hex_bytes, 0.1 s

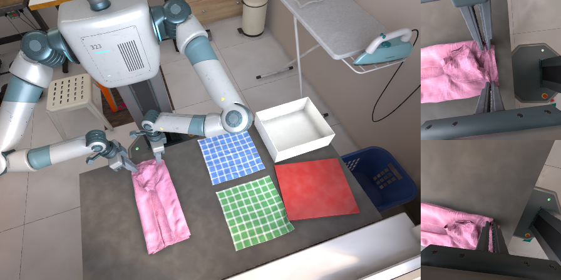R -425 1030 505, 25 97 1, -38 9 92, 8. L -315 1031 549, -13 98 -14, -37 8 92, 4. Base. Camera 1048, -6 85 53, 100 7 0

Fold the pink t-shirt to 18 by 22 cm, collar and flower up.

7FF7EB7F7800800800F8F7F77F0800800800800F93800800800
